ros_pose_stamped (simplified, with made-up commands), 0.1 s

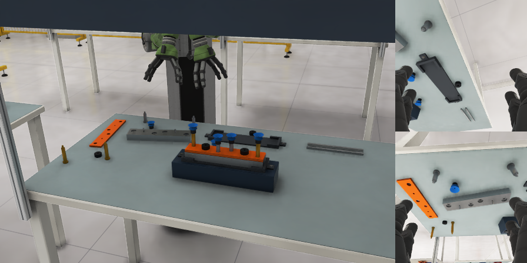R 469 -151 188, 45 -21 -87, 42 91 0, 126, tips 18 -74 147, 18 74 147, -18 74 147, -18 -74 147. L 520 51 188, 24 24 -94, -71 70 0, 126, tips 18 74 147, 18 -74 147, -18 -74 147, -18 74 147. Base. Camera 2172 -128 726, -90 6 -42, 8 100 -3
right_pose: {position: {x: 0.4694, y: -0.1505, z: 0.1883}, orientation: {x: 0.210, y: 0.943, z: -0.057, w: 0.252}}
right_gripper: {position: 0.1261}
right_thumb: {thumb_x: 0.0184, thumb_y: -0.0738, thumb_z: 0.1467}
right_index: {index_x: 0.0184, index_y: 0.0737, index_z: 0.1467}
right_middle: {middle_x: -0.0184, middle_y: 0.0737, middle_z: 0.1467}
right_ring: {ring_x: -0.0184, ring_y: -0.0737, ring_z: 0.1467}
left_pose: {position: {x: 0.5197, y: 0.0515, z: 0.1881}, orientation: {x: -0.379, y: 0.909, z: 0.067, w: 0.161}}
left_gripper: {position: 0.1261}
left_thumb: {thumb_x: 0.0184, thumb_y: 0.0740, thumb_z: 0.1466}
left_index: {index_x: 0.0184, index_y: -0.0741, index_z: 0.1465}
left_middle: {middle_x: -0.0184, middle_y: -0.0741, middle_z: 0.1465}
left_ring: {ring_x: -0.0184, ring_y: 0.0741, ring_z: 0.1465}
base: {forward: 0.0000, left: 0.0000, turn_left: 0.000}

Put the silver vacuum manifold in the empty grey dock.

right_pose: {position: {x: 0.4687, y: -0.1512, z: 0.1886}, orientation: {x: 0.210, y: 0.943, z: -0.057, w: 0.252}}
left_pose: {position: {x: 0.5191, y: 0.0507, z: 0.1887}, orientation: {x: -0.379, y: 0.909, z: 0.067, w: 0.161}}
base: {forward: 0.0036, left: 0.0023, turn_left: -0.008}
